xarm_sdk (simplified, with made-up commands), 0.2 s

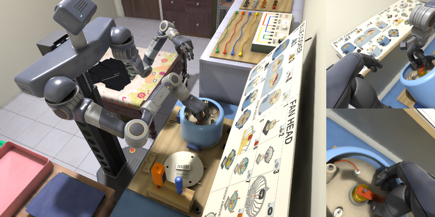R 524 116 166, 12 1 -99, 99 -10 12, 30, tips 15 24 125, 24 70 125, 6 69 125, -10 41 64, -21 39 59. L 363 359 313, 50 -36 -79, -64 46 -62, 86, tips 15 4 124, 24 -98 126, 6 -98 125, -10 -41 66, -21 -39 60. Base. Camera 758 -603 1003, -37 60 -71, 90 42 -10
right.set_servo_cartesian([523.6, 116.3, 166.1, 173.2, -1.3, 84.6])
right.set_gripper_position(269)
right.move_thumb(14.7, 24.2, 124.8)
right.move_index(24.2, 69.7, 125.0)
right.move_middle(6.4, 69.4, 125.3)
right.move_ring(-9.6, 41.4, 63.5)
right.move_little(-21.0, 38.6, 58.8)
left.set_servo_cartesian([362.6, 358.8, 313.1, -142.0, -0.1, -125.7])
left.set_gripper_position(765)
left.move_thumb(15.2, 3.8, 124.3)
left.move_index(23.9, -97.7, 125.6)
left.move_middle(5.8, -97.5, 125.3)
left.move_ring(-9.7, -40.6, 65.7)
left.move_little(-20.9, -39.5, 59.5)
base.move(0.0, 0.0, 0.0)

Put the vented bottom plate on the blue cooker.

right.set_servo_cartesian([523.1, 115.8, 170.4, 173.2, -1.3, 84.6])
right.move_thumb(14.7, 24.3, 124.8)
right.move_index(24.1, 69.8, 125.0)
right.move_middle(6.4, 69.5, 125.3)
right.move_ring(-10.6, 41.4, 65.1)
right.move_little(-21.4, 39.1, 59.8)
left.set_servo_cartesian([365.5, 355.3, 312.3, -142.0, -0.1, -125.7])
left.set_gripper_position(763)
left.move_thumb(15.1, 3.8, 124.3)
left.move_middle(5.9, -97.3, 125.3)
left.move_ring(-9.8, -40.7, 65.5)
left.move_little(-20.6, -39.5, 59.7)
base.move(-0.1, -0.1, 0.0)
